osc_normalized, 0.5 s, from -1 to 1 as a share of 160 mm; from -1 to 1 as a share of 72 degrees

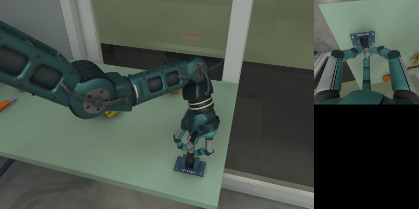R 483 -272 93, 10 18 -98, 48 86 20, 26, tips 0 -22 152, 18 11 153, -19 11 152. Base. Camera -79 -429 708, 71 33 -62, 41 -91 -3

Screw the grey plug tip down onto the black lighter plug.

[0.002, 0.012, -0.001, 0.000, 0.000, -0.006, 0.79, 0.000, 0.040, 0.001, -0.022, -0.015, -0.002, 0.037, -0.022, 0.002, 0.000, 0.000, 0.000]
